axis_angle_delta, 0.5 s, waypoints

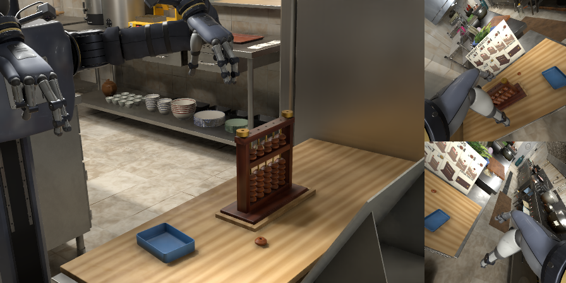R 546 -209 340, 1 0 -100, 100 0 1, 96, tips 15 -12 123, 24 105 124, 6 106 125, -10 40 66, -21 39 60. L 545 212 340, 0 0 -100, -100 0 0, 96, tips 15 12 123, 24 -105 124, 6 -106 125, -10 -40 66, -21 -39 60. Base. Camera 1375 -656 614, -65 68 -34, 73 68 -3

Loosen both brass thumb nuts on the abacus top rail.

right position: 0.4 0.3 -0.2; rotation: -0.24 0.96 0.12 0.2; thumb: 0.0 0.0 0.0; middle: -0.1 0.0 0.0; ring: 0.0 0.0 0.0; little: 0.0 0.0 0.0
left position: 0.3 0.2 -0.2; rotation: -0.43 0.42 0.80 0.6; thumb: 0.0 0.0 0.0; index: 0.0 0.0 0.0; middle: 0.0 0.0 0.0; ring: 0.0 0.0 0.0; little: 0.0 0.0 0.0
base: 9.3 1.0 12.0
